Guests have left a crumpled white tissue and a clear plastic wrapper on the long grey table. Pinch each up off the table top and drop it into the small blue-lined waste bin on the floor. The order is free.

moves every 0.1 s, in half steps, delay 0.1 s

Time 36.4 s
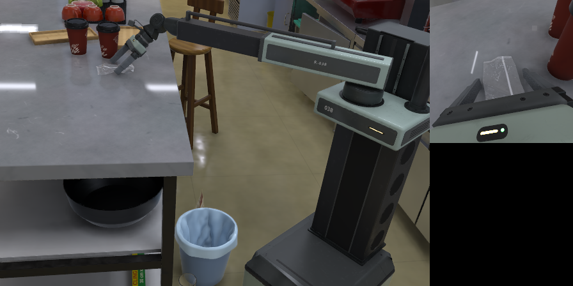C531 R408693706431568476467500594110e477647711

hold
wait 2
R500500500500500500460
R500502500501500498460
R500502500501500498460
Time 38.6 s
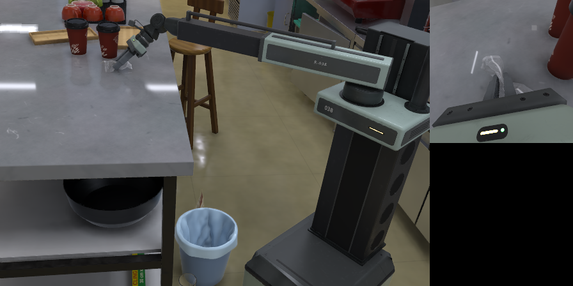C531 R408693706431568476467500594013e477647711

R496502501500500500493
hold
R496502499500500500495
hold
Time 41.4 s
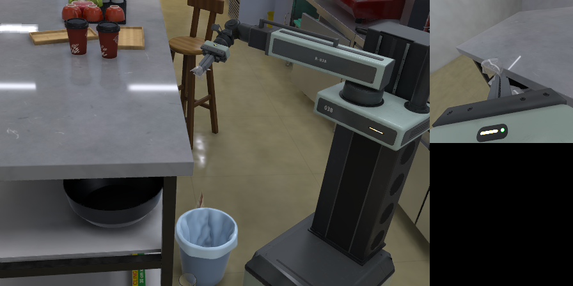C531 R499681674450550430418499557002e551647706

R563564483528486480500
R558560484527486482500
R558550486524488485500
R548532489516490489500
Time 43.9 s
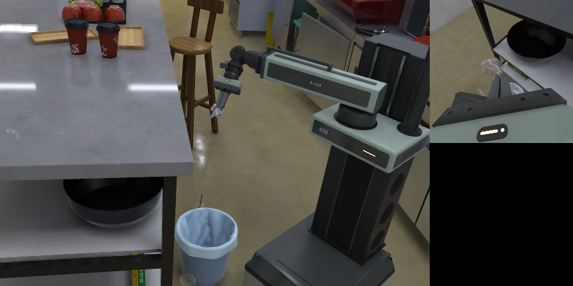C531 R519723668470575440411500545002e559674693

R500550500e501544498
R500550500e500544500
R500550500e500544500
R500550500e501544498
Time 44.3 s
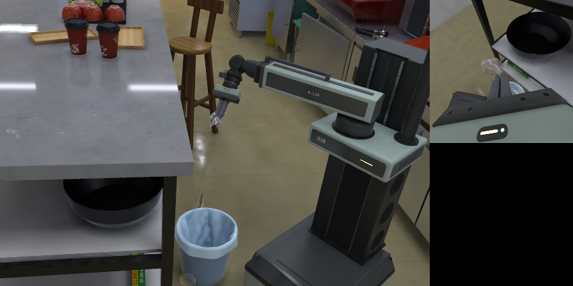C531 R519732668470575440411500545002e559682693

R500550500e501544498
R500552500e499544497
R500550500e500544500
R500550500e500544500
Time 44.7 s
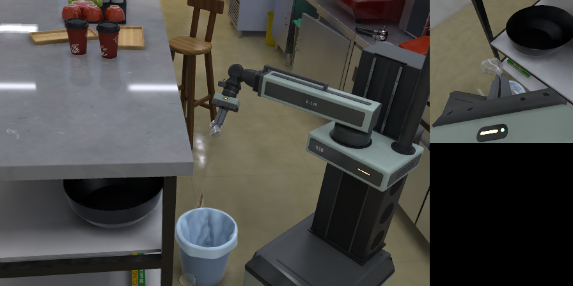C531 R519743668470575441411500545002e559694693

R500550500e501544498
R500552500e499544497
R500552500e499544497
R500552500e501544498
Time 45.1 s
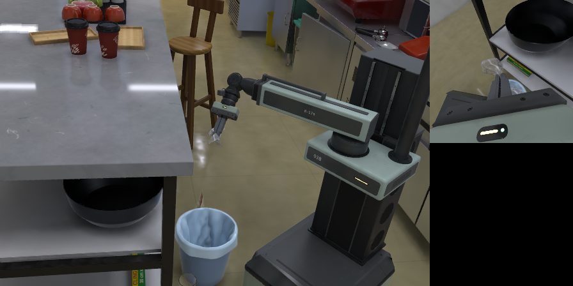C531 R519752668470575441411500545002e559702693

R500550500e501544498
R500550500e500544500
R500550500e500544500
R500548500e500544500
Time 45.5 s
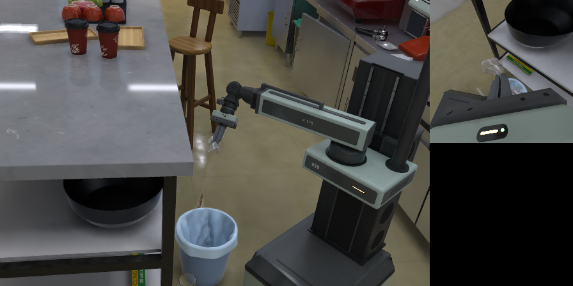C531 R519763668470575441411500545002e559714693

R500552500e501544498
R500550500e501544498
R500550500e500544500
R500548500e500544500
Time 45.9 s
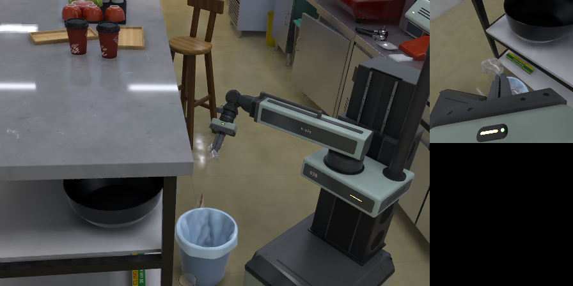C531 R519773668470575440411500545002e559724693

R500550500e501544498
R500550500e501544498
R500550500e501542498
R500552500e501544498
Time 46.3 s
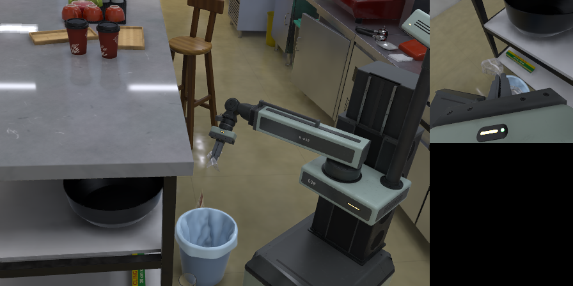C531 R519783668470575440411500545002e559734693

R500548500e500544500
R500544500e501544503
R500538500e503544505
R500528500e501532503
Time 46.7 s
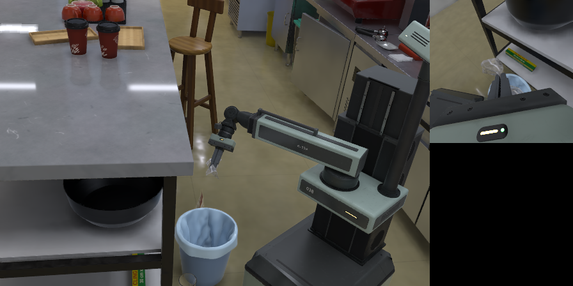C531 R519792668470574440411500545002e559744694

R500520500e502520501
R500512500e500512500
R500506500
hold
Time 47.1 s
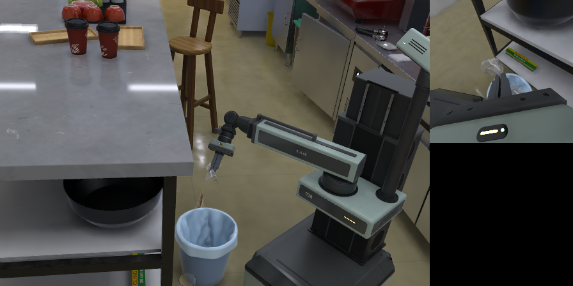C531 R519796668470573439411500545002e560747694

hold
hold
R500504500
R500516500e500516500
R500532500e500532500
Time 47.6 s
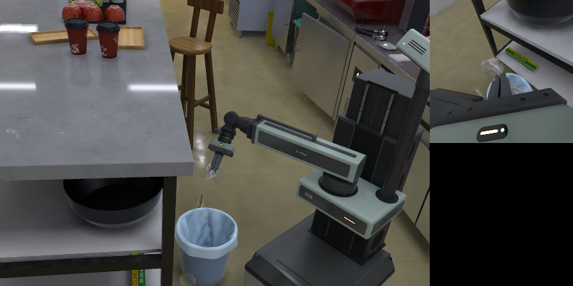C531 R519798668470573439411500545002e560749694

R500544500e501542498
R500554500e497546495
R500560500e496544492
R500554500e499544496
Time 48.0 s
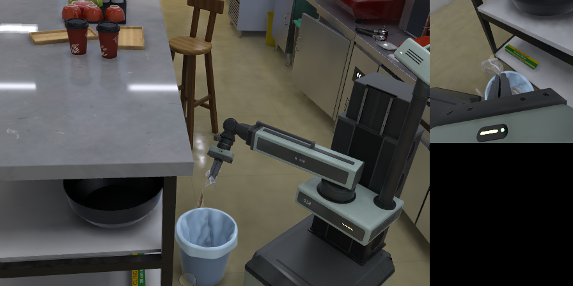C531 R519808668470575440411500545002e559758693

R500550500e500544500
R500550500e500544500
R500552500e501544498
R500550500e501544498
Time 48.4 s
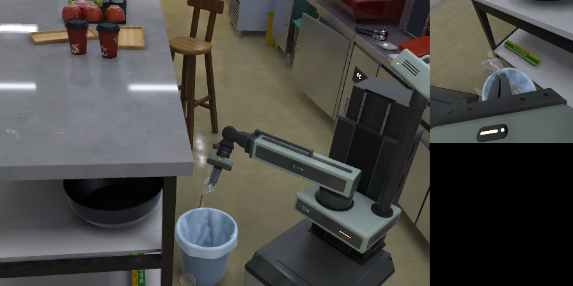C531 R519817668470575441411500545002e559766693

R500548500e500542500
R500544500e501542503
R500534500e503542505
R500520500e503524503
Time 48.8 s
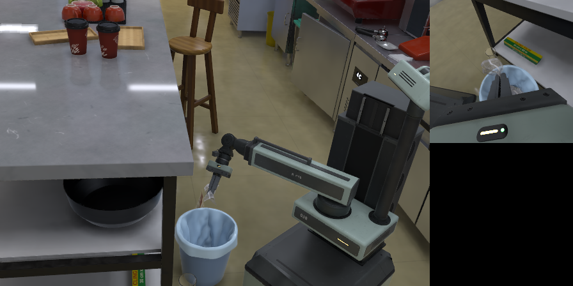C531 R519827668470574440411500545002e559776694

hold
hold
R500498500
hold
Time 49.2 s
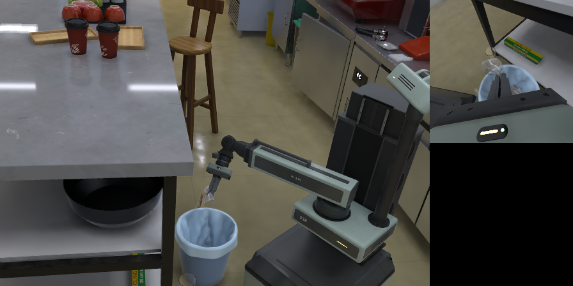C531 R519828668470573439411500545002e560779694

hold
R500506500505500497500
R500516500510500495500
R499530502518500491500
R501544504528500486500
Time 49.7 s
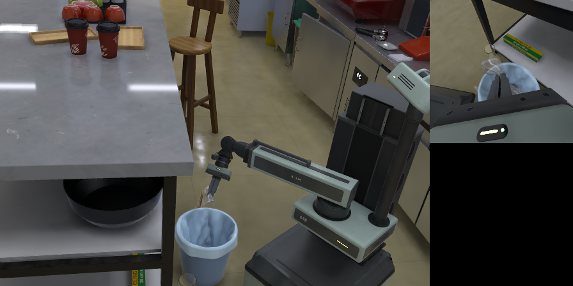C531 R519831668472579445411500545002e558779691

R499548504530500485500
R499540504530500485540
R499530502525500487540
R502518501518500491540
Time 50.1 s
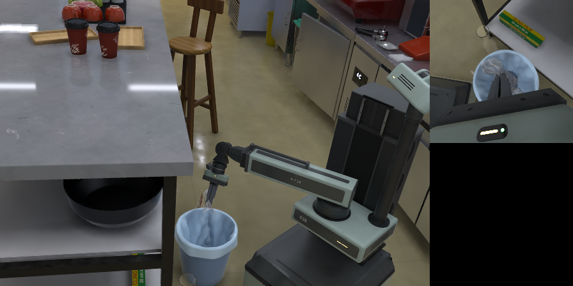C531 R519839669481590461411500545002e554779684

R500508500508500496540
R499502502503500499540
R499500502502500501540
R500500500500500500540
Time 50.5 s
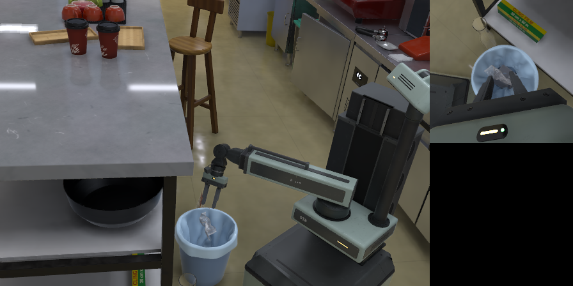C531 R519841669483593467411500545042e552779680

R501500498500500500540
R500500500500500500540
R500500500500500500540
R500500500500500500528
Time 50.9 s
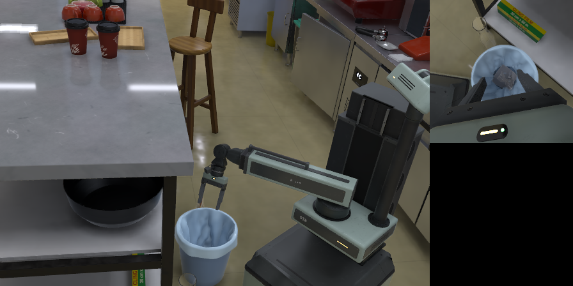C531 R519841669483593467411500545082e552779680

hold
hold
hold
R500494500493500502500
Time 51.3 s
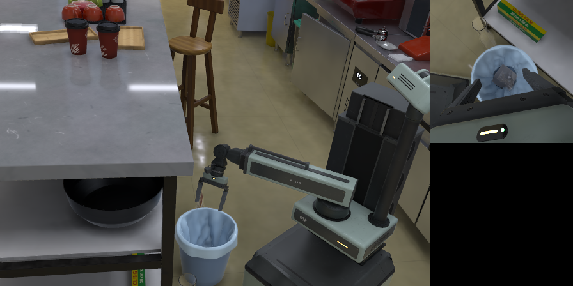C531 R519841669483593467411500545110e552779680

R502486501485500506500
R501474503477500511500
R501462503471500516500
R503454505467500516500
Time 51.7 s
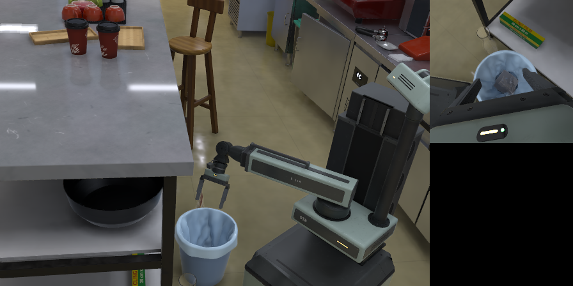C531 R519836669476585453411500545110e556779688

R503448505467500516500
R501442504467500516500
R501442504467500516500
R503454503477500513500
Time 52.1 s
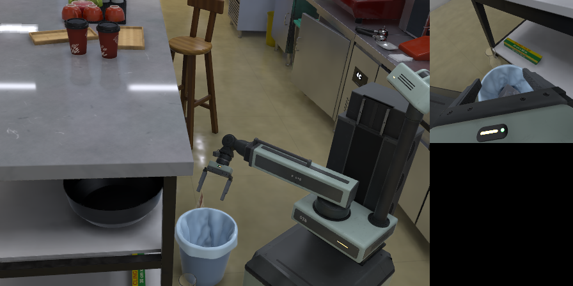C531 R519824670467567434411500545110e561779699

R502470501485500508500
R500484500
hold
hold
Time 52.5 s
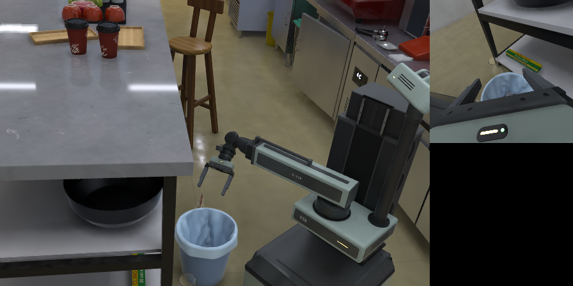C531 R520820671465562430411500545110e562779702

R500498500500500500500
hold
R500500500
hold
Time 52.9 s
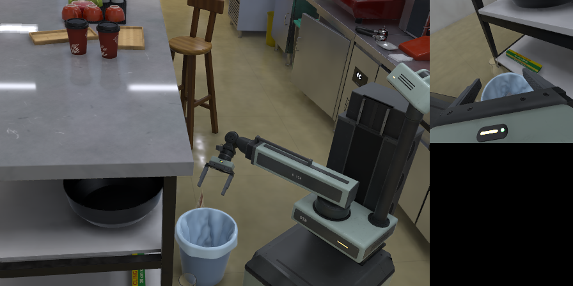C531 R520820671465561429411500545110e562779702

hold
hold
hold
hold
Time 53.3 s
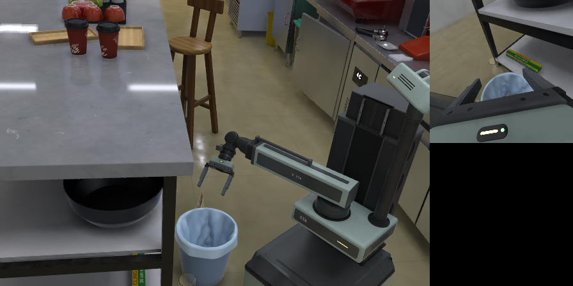C531 R520820671465561429411500545110e562779702

done
